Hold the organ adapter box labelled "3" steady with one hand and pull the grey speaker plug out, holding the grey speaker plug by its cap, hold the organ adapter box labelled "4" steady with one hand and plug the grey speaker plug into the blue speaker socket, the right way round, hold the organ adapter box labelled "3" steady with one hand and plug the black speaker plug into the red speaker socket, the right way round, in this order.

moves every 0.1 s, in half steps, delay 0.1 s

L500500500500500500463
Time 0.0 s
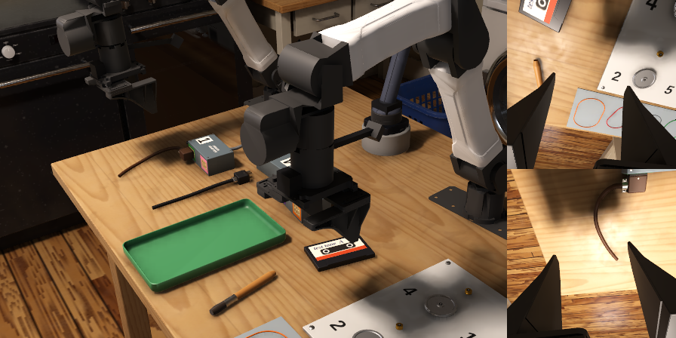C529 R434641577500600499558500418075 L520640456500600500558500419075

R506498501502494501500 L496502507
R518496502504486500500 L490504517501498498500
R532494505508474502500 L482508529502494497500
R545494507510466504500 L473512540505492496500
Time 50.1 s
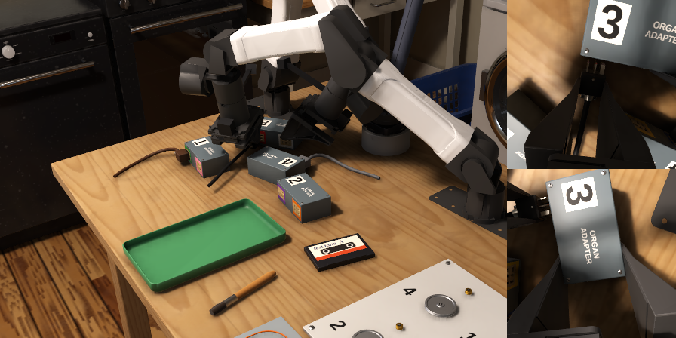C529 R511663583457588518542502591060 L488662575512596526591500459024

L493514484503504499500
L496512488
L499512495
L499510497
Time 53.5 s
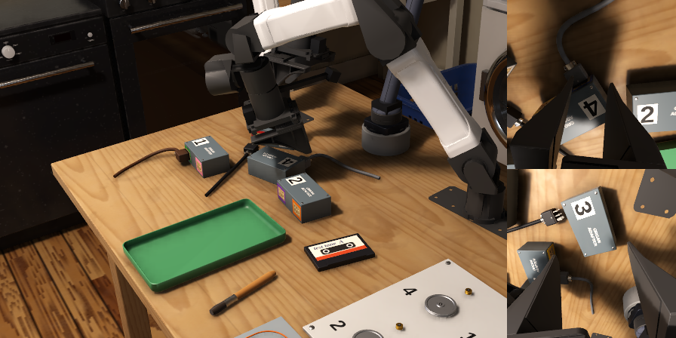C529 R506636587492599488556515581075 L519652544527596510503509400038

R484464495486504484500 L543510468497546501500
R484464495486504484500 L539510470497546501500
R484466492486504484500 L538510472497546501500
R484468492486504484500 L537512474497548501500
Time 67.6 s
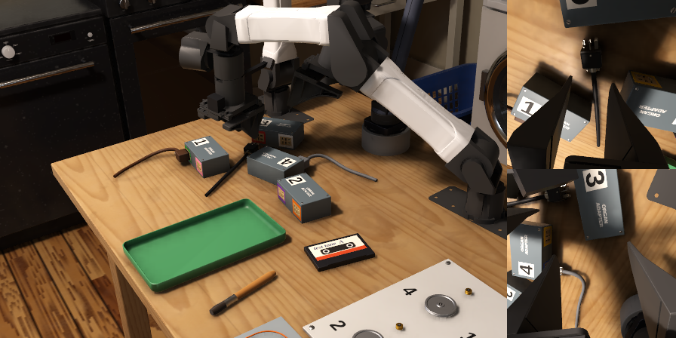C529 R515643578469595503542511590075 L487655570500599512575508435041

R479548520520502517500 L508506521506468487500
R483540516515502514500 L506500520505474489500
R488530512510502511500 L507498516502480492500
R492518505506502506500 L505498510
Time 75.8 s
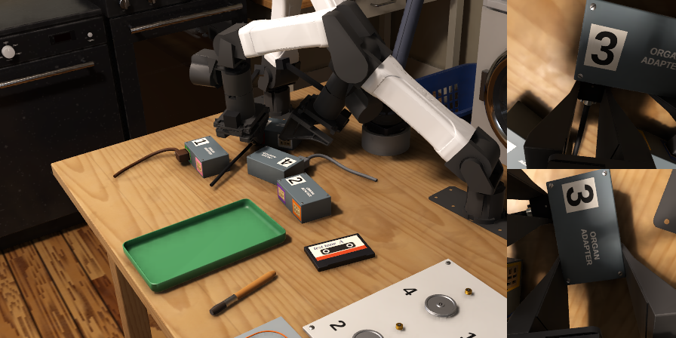C529 R510663581456589516542505591060 L491663581507598517591500459024

L530460582545520492500
L534460579539496482500
L534460579539496482500
R499508394459468505500 L530464574541506487500
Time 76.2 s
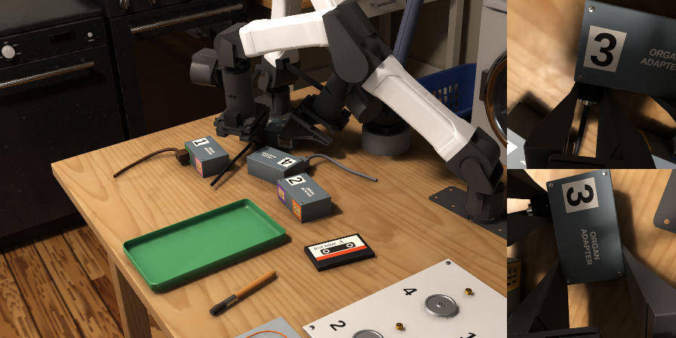C529 R510663581456589516542505591060 L491663581506598517591501458024

R505512419468476502500 L519476554529510494500
R514516450480488495500 L507490530513508498500
R518518478490498489500 L499500506500504504500
R521516501498508487500 L491506488491502506500
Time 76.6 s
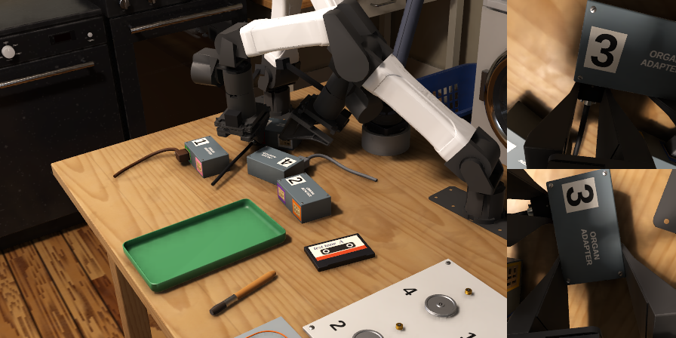C529 R511663582457589517543504590060 L491664581505599515590502456024

R521516504499508486500 L491508485491500506500
R521516501498508487500
R522516499
L495506490493502503500
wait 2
R510508499499502495500 L496504495496500502500
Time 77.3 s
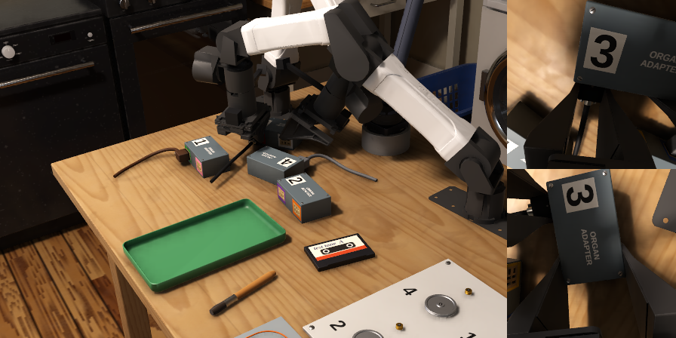C529 R511663582458589518544502590060 L490664580503599513590503456024

R503502499500500500515 L498502499500500500514
R501500498500500500500
hold
L498502499
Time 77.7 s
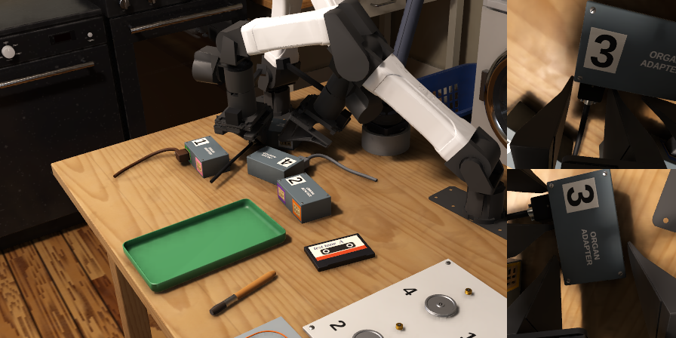C529 R511663582457589518543503590075 L490664580504599513590503457038

L498500499
R501492498498500499500 L498492496499500502500
R501482498497500498500 L497482493499500502500
R501462498493502496500 L495464490501500503500
R503444499490502494500 L489448484503498507500
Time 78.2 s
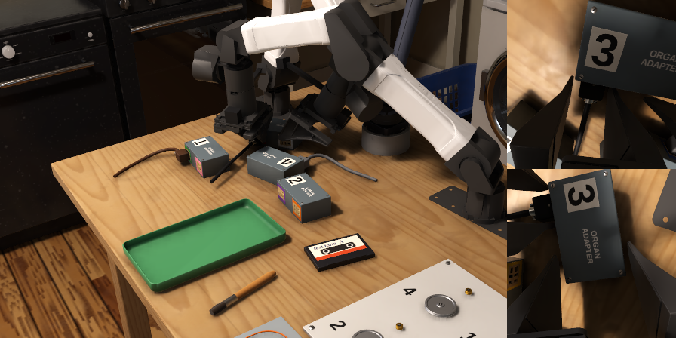C529 R511661582458589516543504590075 L490662579503599513590503457038

R506428501483504490500 L482440472504498509500
R507418504476504485500 L476438462504496509500
R504418505471504482500 L480436460504498509500
R500424507469502478500 L490434459505500510500
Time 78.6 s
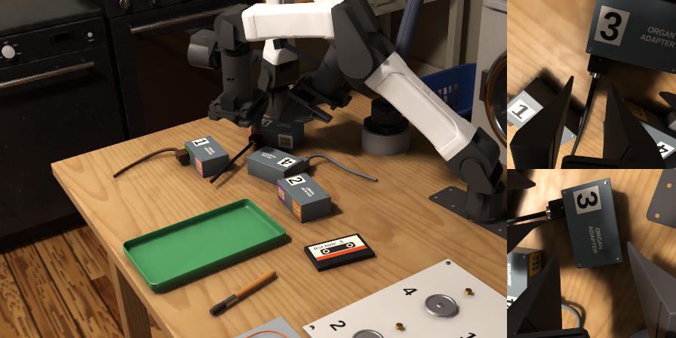C529 R512650582463593508545510589075 L487653575499599516591508459038

R495438509469500478500 L502434466504502512500
R493448507470498480500 L511434474503504511500
R494462506475498483500 L515444483501504510500
R496474507482498487500 L518456490500504507500
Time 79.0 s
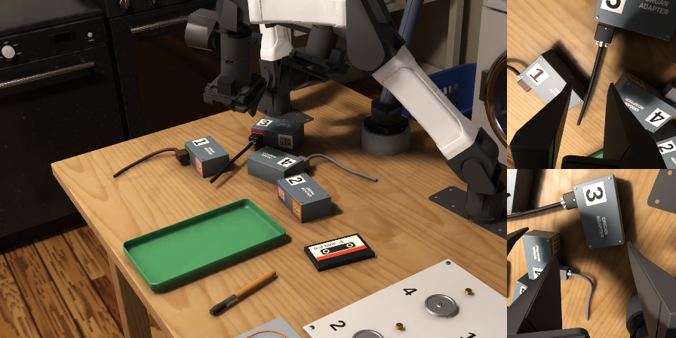C529 R511637582477596485548524584075 L486640569491598518589516458038

R497486505491498492500 L514474492
hold
L504496498
hold
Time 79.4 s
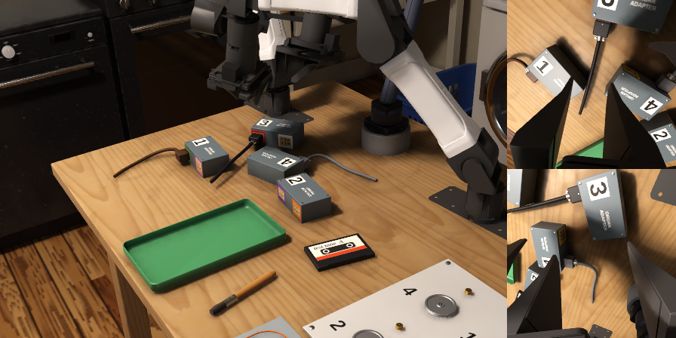C529 R511634583482596479549527583075 L488636568489598519589518458038

hold
hold
hold
hold
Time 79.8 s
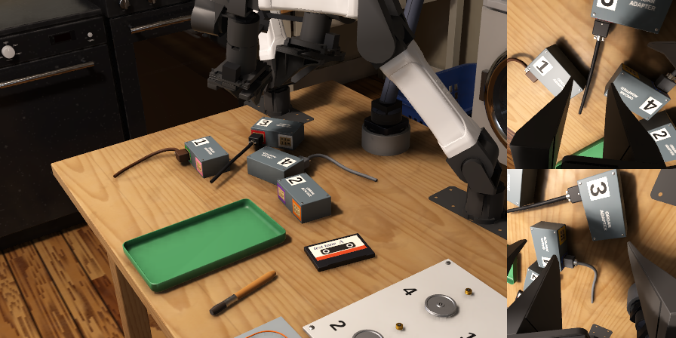C529 R511634583482596479549527583075 L488636568489598519589518458038

hold
hold
hold
hold
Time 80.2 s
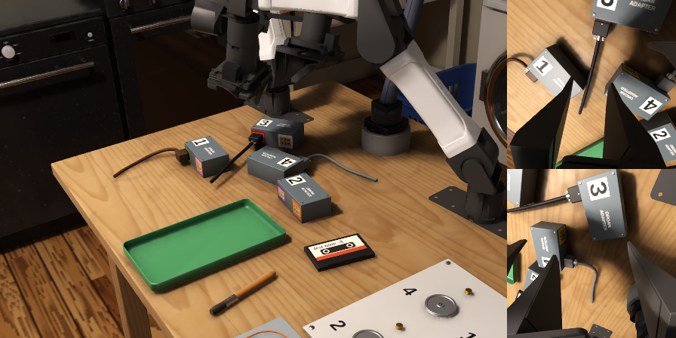C529 R511634583482596479549527583075 L488636568489598519589518458038

done
